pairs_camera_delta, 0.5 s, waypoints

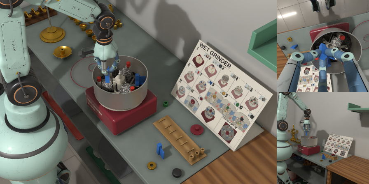R -123 -84 1509, 0 69 72, 10 -72 69, 12, tips 0 -13 145, 13 7 146, -13 7 146. Base. Camera 1365, 0 -69 -73

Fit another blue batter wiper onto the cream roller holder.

position x=+0 y=-41 z=+73 rotation rx=+0.6 ry=-15.3 rz=-15.9 grip=-4 thumb thumb_x=+0 thumb_y=+17 thumb_z=-9 index index_x=-28 index_y=-13 index_z=-20 middle middle_x=+28 middle_y=-11 middle_z=-19
